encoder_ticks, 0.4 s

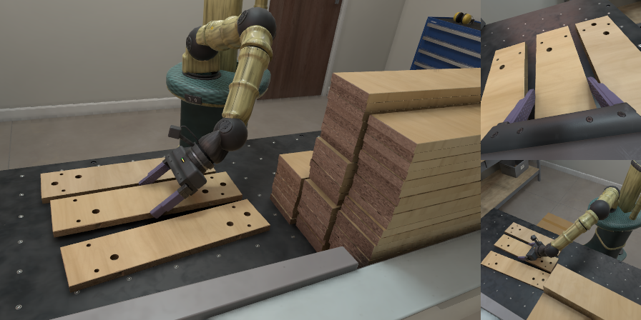R joints -48 65 -33 77 142 -39 110, 688 175 886, 56 -57 -61, -71 -71 1, 99. Torso joints 651. Camera 1278 543 1402, -83 -24 -51, -34 93 10
1498,2789,1678,2928,3663,1609,3297,99,651

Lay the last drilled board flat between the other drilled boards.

1498,2804,1678,2917,3665,1602,3306,110,652
